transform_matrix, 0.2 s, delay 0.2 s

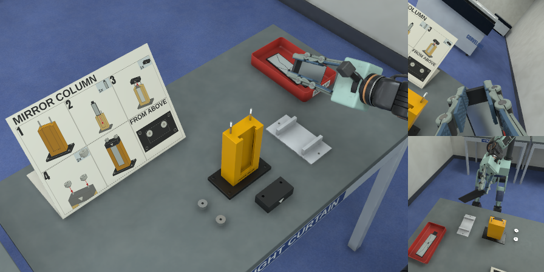R 569 44 369, 95 -3 -31, 23 -63 75, 29. Base. Camera 85 799 1128, 48 -45 -75, -69 -73 0
matrix: 0.215 0.225 0.950 0.569 0.779 -0.627 -0.027 0.044 0.589 0.746 -0.310 0.369; gripper: 0.029
base: 0.000 0.000 0.000

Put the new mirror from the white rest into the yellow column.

matrix: 0.239 0.043 0.970 0.582 0.303 -0.952 -0.032 0.094 0.922 0.302 -0.241 0.388; gripper: 0.000
